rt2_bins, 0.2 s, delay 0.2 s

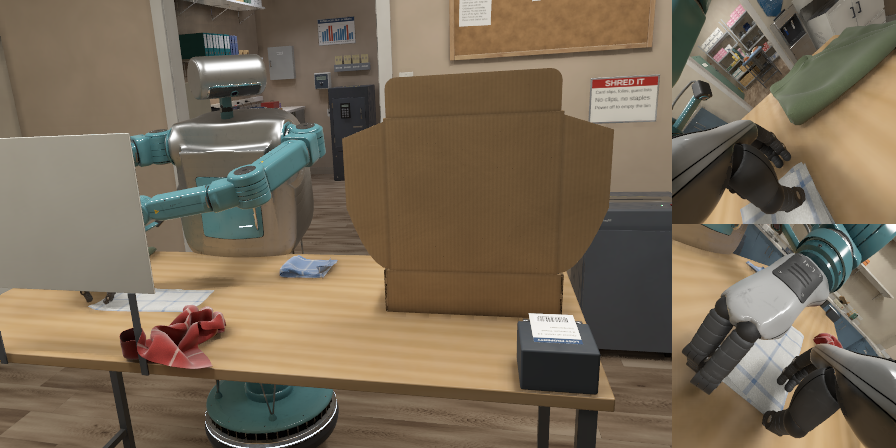R 538 -185 26, 0 3 -100, -3 100 3, 40, tips 15 19 124, 21 74 126, 4 74 125. L 447 -193 27, -1 0 -100, -10 99 1, 40, tips 15 -19 124, 22 -74 125, 4 -74 125. Base. Camera 1636 756 536, -93 -27 -27, -26 96 -7

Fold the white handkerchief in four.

0 128 128 126 128 128 128 149 128 128 128 128 128 128 128 128 128 128 128 126 128 128 128 149 128 128 128 128 128 128 128 128 128 128 128 128
